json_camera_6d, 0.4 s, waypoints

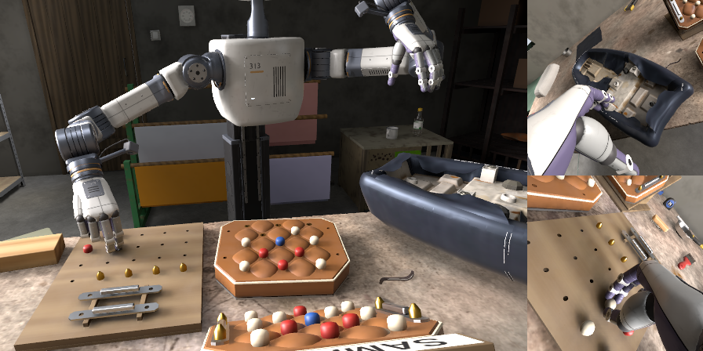R -314 140 773, 3 93 36, 53 29 -79, 11, tips 15 32 125, 24 58 126, 6 59 126, -10 40 66, -21 39 60. L 346 -221 893, 2 93 36, -38 -33 86, 96, tips 15 12 123, 21 -106 124, 4 -106 125, -13 -107 122, -28 -104 102. Base. Camera 436, -2 -93 -36
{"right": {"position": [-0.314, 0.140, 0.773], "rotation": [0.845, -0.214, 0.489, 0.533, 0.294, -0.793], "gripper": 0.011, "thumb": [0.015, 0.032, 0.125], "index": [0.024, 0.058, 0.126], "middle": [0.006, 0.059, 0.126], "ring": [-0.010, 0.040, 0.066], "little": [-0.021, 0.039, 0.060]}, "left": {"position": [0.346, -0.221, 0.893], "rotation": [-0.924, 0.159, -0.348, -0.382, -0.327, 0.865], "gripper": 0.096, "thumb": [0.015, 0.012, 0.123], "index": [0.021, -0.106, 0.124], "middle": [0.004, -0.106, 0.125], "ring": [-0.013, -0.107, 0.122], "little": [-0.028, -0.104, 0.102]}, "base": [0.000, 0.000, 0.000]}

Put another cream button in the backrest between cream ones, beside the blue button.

{"right": {"position": [-0.313, 0.115, 0.764], "rotation": [0.848, -0.213, 0.485, 0.529, 0.294, -0.796], "gripper": 0.000, "thumb": [0.016, 0.041, 0.122], "index": [0.023, 0.053, 0.125], "middle": [0.006, 0.057, 0.124], "ring": [-0.009, 0.040, 0.061], "little": [-0.021, 0.039, 0.057]}, "left": {"position": [0.347, -0.221, 0.893], "rotation": [-0.924, 0.159, -0.348, -0.382, -0.327, 0.864], "gripper": 0.096, "thumb": [0.015, 0.012, 0.123], "index": [0.021, -0.106, 0.124], "middle": [0.004, -0.106, 0.125], "ring": [-0.013, -0.107, 0.122], "little": [-0.028, -0.104, 0.102]}, "base": [0.000, 0.000, 0.000]}
